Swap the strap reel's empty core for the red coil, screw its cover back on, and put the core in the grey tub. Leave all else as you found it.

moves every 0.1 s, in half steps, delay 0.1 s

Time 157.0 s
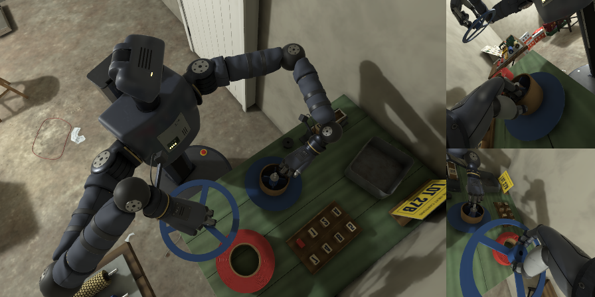C565 R471678282500600500596500473033t515521624i524568626m505570625r490543556l478542551e391668245 L542740335480597487581524553002t515461625i524443625m507444625r490459565l479460559e551688424

L500496500i498510496r500500497l501499497
L500472500t502481492r500500497l501499498
L500446500m499509496l501499498
L500426503r500500497l500500498e497468505
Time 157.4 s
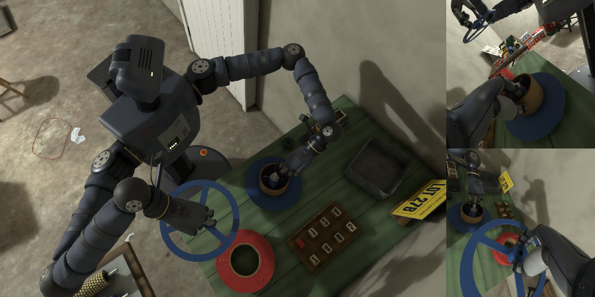C565 R471678282500600500596500473033t515521624i524568626m505570625r490543556l478542551e391667245 L542736334479597487581524553001t515459624i523444625m506444625r490459561l479460555e551686425

L500414503e496460504
L501410501t502482493m500510495r500499497l500500498e496464501
L504412502500498500500e496468498
L524418506500490500500e496470501
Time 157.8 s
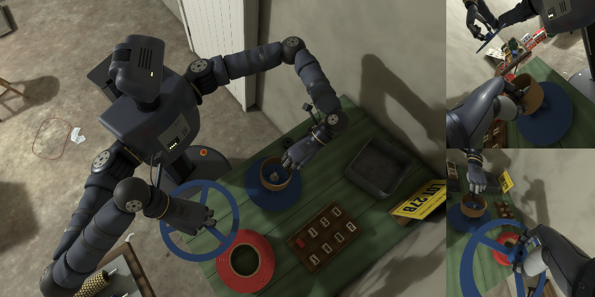C565 R471677282500600500596500473033t515521624i524568626m505570625r490543556l478542551e391668245 L543718335480597487581524553000t515459624i523444625m506443625r490459558l479459553e550678425

L546430510500482500500r499499498l500499498e495476507
L580460517500472500500e497490511
L608492525500462500500e498502515
L620508527500458500500e499506511
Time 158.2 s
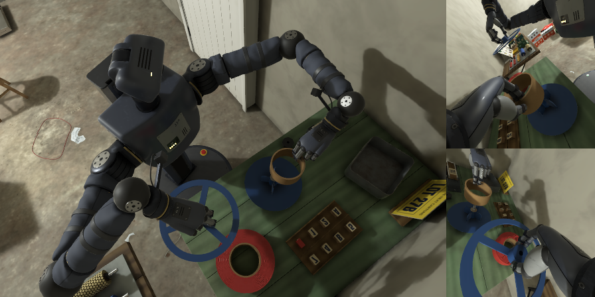C565 R471678282500600500596500473033t515521624i524568626m505570625r490543556l478542551e391668245 L556706337483597484571524566000t515459624i523444625m507443625r490458556l478458551e549675428

L619518525500458500500e501506504
L606542523500462500500
L588570521500468500500e505542503
L557598513500480500500e504554504
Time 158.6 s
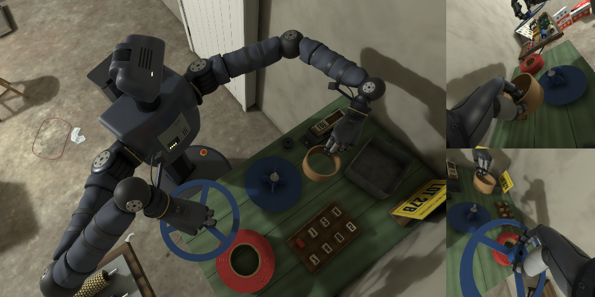C565 R471678282500600500596500473033t515521624i524568626m505570625r490543556l478542551e391667245 L581712343487597479548524584000t515459624i523444625m507444625r490458556l478458551e549680428

L529614506500490497500e504546502
L510612502500496497500
L500598500
L497572500
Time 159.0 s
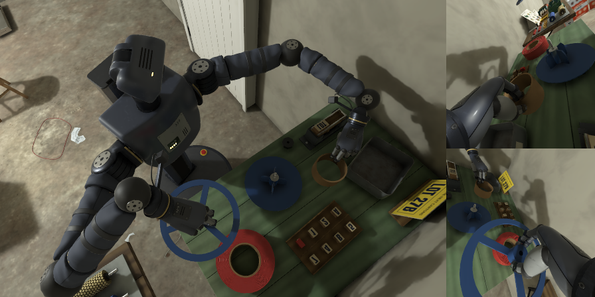C565 R471678282500600500596500473033t515521624i524568626m505570625r490543556l478542551e391668245 L587736344489597479542524587000t515459624i523444625m507444625r490458556l478458551e550690428

L497550500
L500536500
Rt502526492i498485495m501491497 L500530500
L499516499
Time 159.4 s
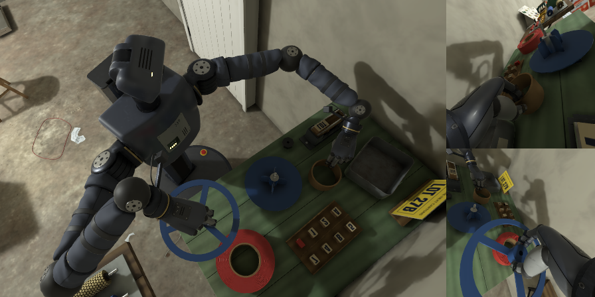C565 R471678282500600500596500473033t515521624i524568626m505570625r490543556l478542551e391668245 L587747344489597479542524587000t515459624i523444625m507444625r490458556l478458551e550694428

hold
hold
hold
Lt501487495i499507497m499508496r500499500
Lt500496499i500502500m499503499
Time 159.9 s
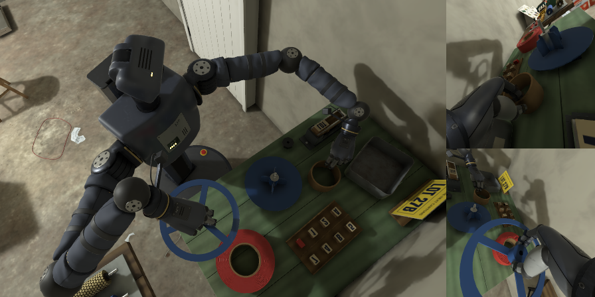C565 R471678282500600500596500473033t515521624i524568625m506570625r490543556l478542551e391668245 L587748344490597478542524587001t515459624i523444625m507443625r490458556l478458551e550695427

Lt500501500i500499500m500499500r500501500
Lt500502500i500498500m500498500r500501500
Lt500503500i500497500m500497500
L500496500t500504500i500496500m500496500
L500472500t500514500i500488500m500489500r500500503l500501503
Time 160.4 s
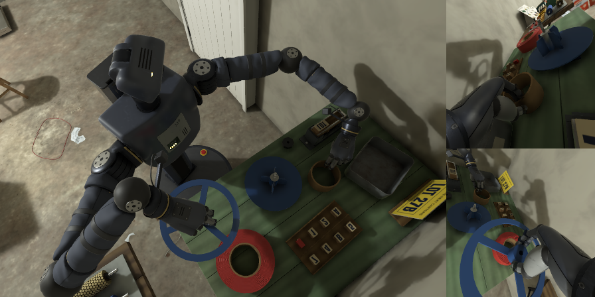C565 R471678282500600500596500473033t515521624i524568625m506570625r490543556l478542551e391668245 L587748344489597479542524587008t515463624i524440625m507440625r490458556l478458551e550695428

L499444501t500521500i500481500m500482500r500501503
L499414501t500526500i500476500m500476500r500501507l501502506
L496396498t500527500i500474500m500474500l500501504
L477400477500502500500t501524500i500474499m500474499l500500503
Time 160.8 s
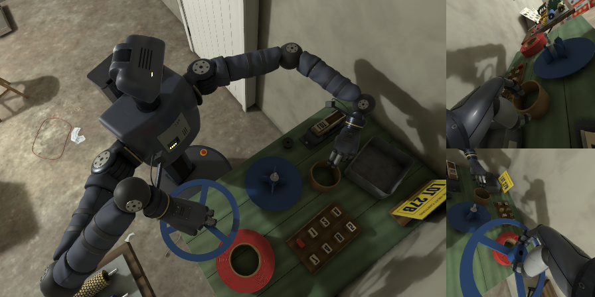C565 R471678282500600500596500473033t515521624i524568625m506570625r490543556l478542551e391668245 L586731343490597478542524587061t515490625i524414626m507414626r490460562l478461556e550689429

L453420453500504500500t500518499i500483499r500500502l500500502
L432456432501506501500t500511499r500500502l501501502e501478483
L418486420500508500500m499497500r500500502l501501502e504482472
L413502414500508500500e506492462
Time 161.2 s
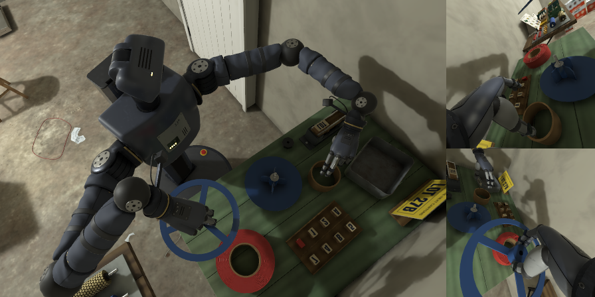C565 R471678282500600500596500473033t515521624i524568625m506570625r490543556l478542551e391668245 L573720330489597479546524585096t515509624i524397625m507397625r490460565l479461559e550684425

L413504414499508501500r500500501e505496458
L413502414499508501500e504494451
L411504416500508500500e503492441
L411502416500508500500e501492435
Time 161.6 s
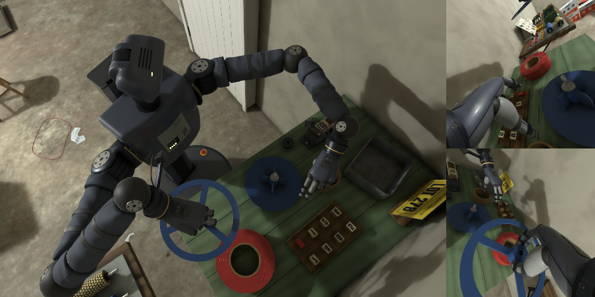C565 R471678282500600500596500473033t515521624i524568625m506570625r490543556l478542551e391668245 L553721311487597480551524583096t515509624i524397625m506396625r490460566l479461559e551682414

L413502414499508501500e498496429
L414502416497508500500e494494425
L414504416499508499500e489492419
L411502416500508500500e484492415
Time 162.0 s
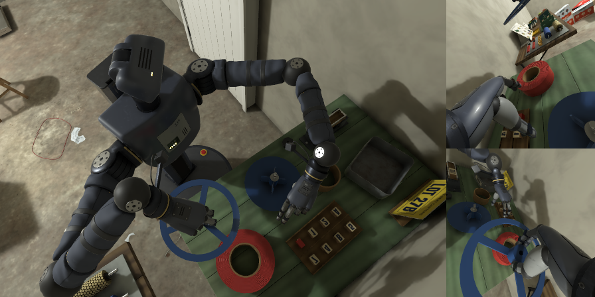C565 R471678282500600500596500473033t515521624i524568625m506570625r490543556l478542551e391668245 L534722292486597481557524579096t515509624i524397625m506396625r490460566l479461559e550680397

L414502416499508501500e478494412
L422510425499508499500e475500418
L433516434499506499500e474504429
L452526455499504501500
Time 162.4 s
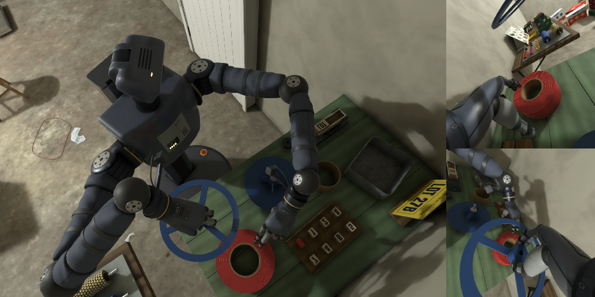C565 R471678282500600500596500473033t515521624i524568625m506570625r490543556l478542551e391668245 L517724275485597482561523576096t515509624i524397625m506396625r490460566l479461559e545680379

Rt504525493 L472536474499502501500
L487542488
L495544494
L499544499
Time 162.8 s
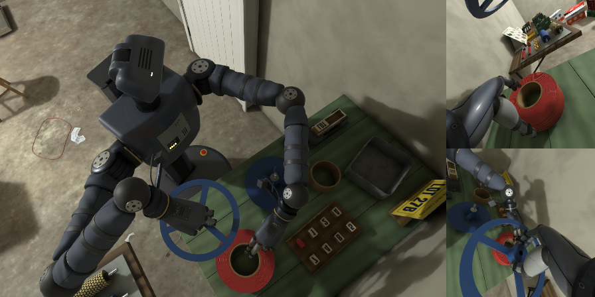C565 R471678282500600500596500473033t516521624i524569625m506570625r490543556l478542551e391667245 L513733271484597482562524575096t515509624i524397625m506396625r490460566l479461559e543685374

L499538501
L499522501
hold
hold
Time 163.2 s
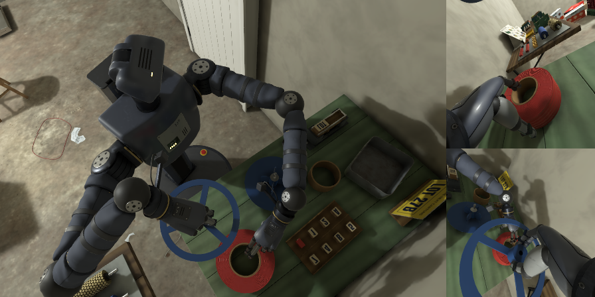C565 R471678282500600500596500473033t516521624i524569625m506570625r490543556l478542551e391668245 L513738271484597481562524575096t515509624i524397625m506396625r490460566l479461559e543689374

hold
hold
L500518500t500494500i500506500m500505500e499502499
L500538500t500486500i500514500m500513500
L500544500t500487500i500513500
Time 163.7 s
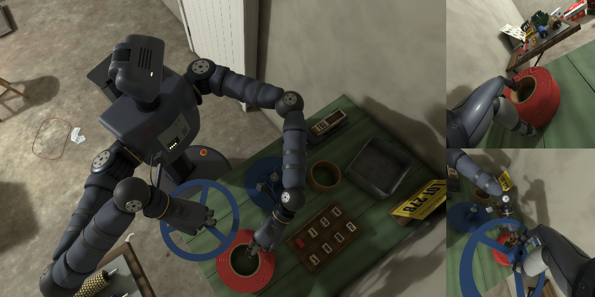C565 R471677282500600500596500473033t516521624i524569625m506570625r490543556l478542551e391667245 L512742271484597482562524575085t515503624i524404625m506402625r490460566l479461559e543690374

L501542501t500488500i500512500m500512500
L501534501t500486500i500513500m500512500
L499524501t500486500i500513500m500512500
Rt502525493 L499510501t500488500i500512500m500512500
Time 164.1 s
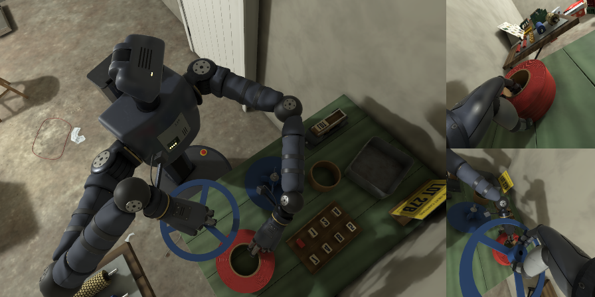C565 R471678282500600500596500473033t516521624i524569625m506570625r490543556l478542551e391667245 L513750271484597482562524575053t515486624i524420625m506418625r490460566l479461559e543695374

Lt500502500i500501500m500512500
L500502500t500495500i500503500m500502500
Lt502477496i499511498m500509497r500500498l500499498
Lt503460488i498519496m500515494r500500497l501500497
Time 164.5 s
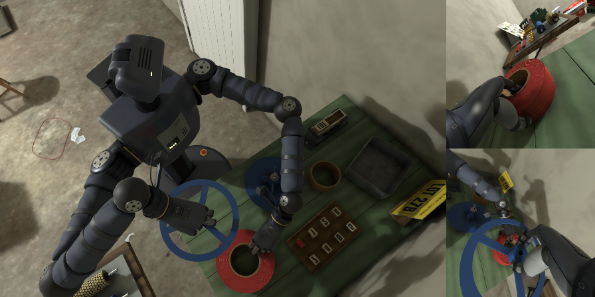C565 R471678282500600500596500473033t516521624i524569625m506570625r490543556l478542551e391667245 L512750271484597482562524575049t515486624i524422625m506422626r490460566l479461559e543695373

Lt504456485i498521495m500519493l501500497
Lt504456485i498524494m499522493r500500497l501499497
Li498525494r500500497l501500497
L500496500l500500498
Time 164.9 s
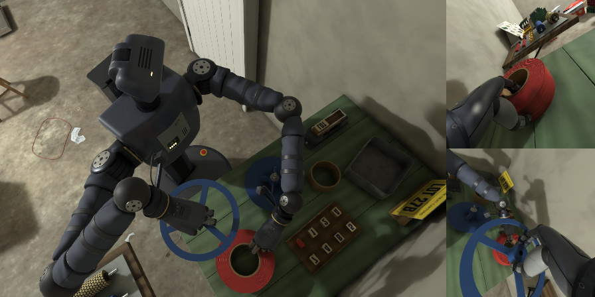C565 R471678282500600500596500473033t516521624i524569625m506570625r490543556l478542551e391667245 L513750271485597482562524575047t515484624i523422625m506422625r490460561l479460555e543695373

L500474500r500500497l500500498
L500446500e504468504
L500414500e504450507
L499392501r500499498l500499498e502446506
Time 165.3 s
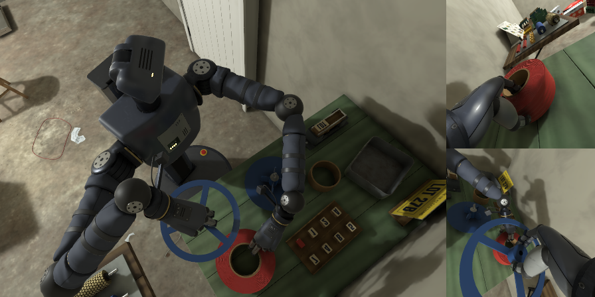C565 R471678282500600500596500473033t516521624i524569625m506570625r490543556l478542551e391668245 L513741271485597483562522575047t515484624i523422625m506422626r490460559l479460553e543689374

L498388504e502448511
L502394509496502504500e502454514
L510402520496504504500r499499499l500499499e506462524
L519408537496504504500e511466533
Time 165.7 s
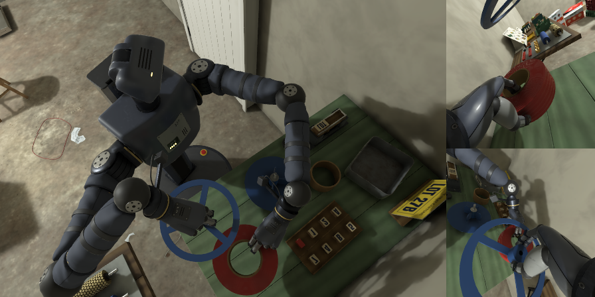C565 R471678282500600500596500473033t516521624i524569625m506570625r490543556l478542551e391667245 L514719273485597483563523574047t515484624i523422625m506422626r490459557l478459551e543678376

L530426561496508504500e519480555
L539444583496510504500r500499499e526494571
L547468595496512504500e526504581
L550482598496512504500e524510581
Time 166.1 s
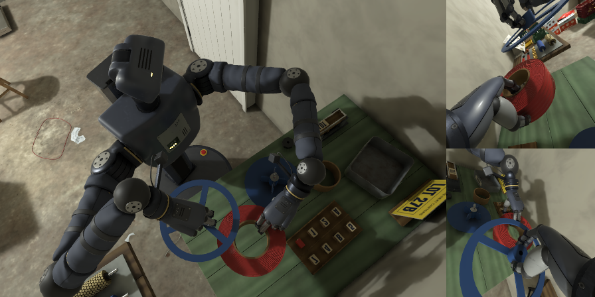C565 R471678282500600500596500473033t516521624i524569625m506570625r490543556l478542551e391668245 L522708289483597483568524570047t515484624i523422625m506422626r490458556l478459551e548674390

L551494599496514504500e521522583
L551494599496514504500e515522580
L549496601498512504500e510518577
L548496599498512504500e506518573
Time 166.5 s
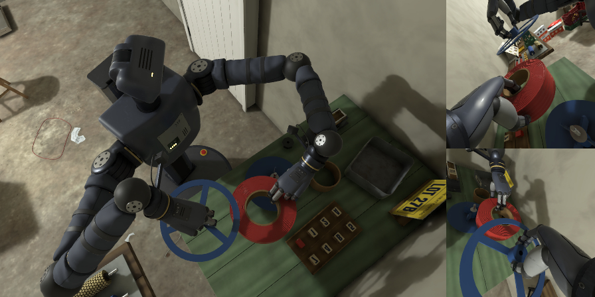C565 R471678282500600500596500473033t516521624i524569625m506570625r490543556l478542551e391668245 L533707310481597484574525563047t515484624i523422625m506422626r490458556l478459551e551678408

L548496599497514505500e502520571
L550496598497514505500e499518562
L546496588497512505500e497514554
L535500573498510504500e496510541
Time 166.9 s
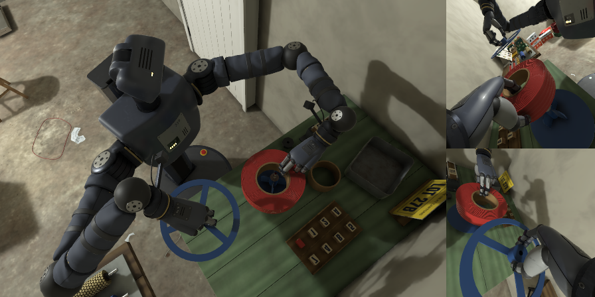C565 R471678282500600500596500473033t516521624i524569625m506570625r490543556l478542551e391667245 L544707331479596484579526555047t514484624i523423625m506422626r490458556l478459551e551681422

L521508548498506504500
L510514523
L502510506498502504500
hold
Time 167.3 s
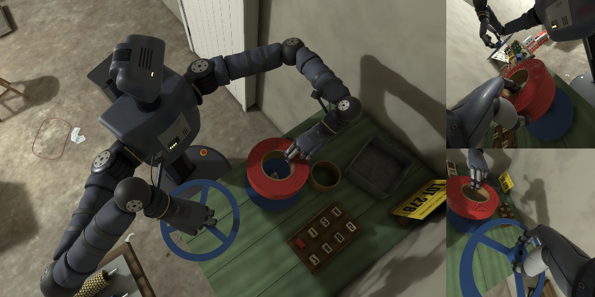C565 R471678282500600500596500473033t516521624i524569625m506570625r490543556l478542551e391668245 L547711337478596485581527553047t514484624i523423625m506422626r490458556l478459551e550683426

hold
L497492503498500504500
L497496503
L499516501
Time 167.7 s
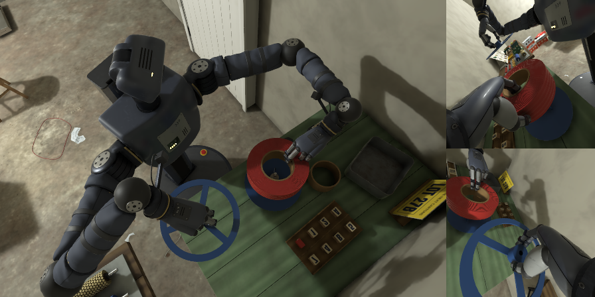C565 R471678282500600500596500473033t516521624i524569625m506570625r490543556l478542551e391668245 L547711337477596486581527553047t514484624i523423625m506422626r490458556l478459551e550683426

L499536499
L497550500
L497552500e500518506
L499554501
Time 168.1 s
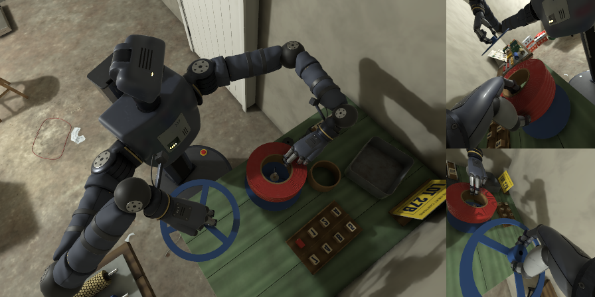C565 R471678282500600500596500473033t516521624i524569625m506570625r490543556l478542551e391668245 L547722337477596486581527553047t514484624i523423625m506422626r490458556l478459551e550687426

L499552501
L499554501497500505500
L499552501
L499542501
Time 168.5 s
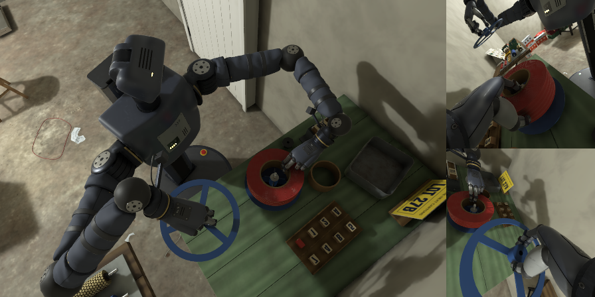C565 R471678282500600500596500473033t516521624i524569625m506570625r490543556l478542551e391668245 L547735337476596485580528552047t514484624i523423625m506422626r490458556l478459551e550692426

L497530503e500508500
L497522503
L499516501
L499506501497500503500
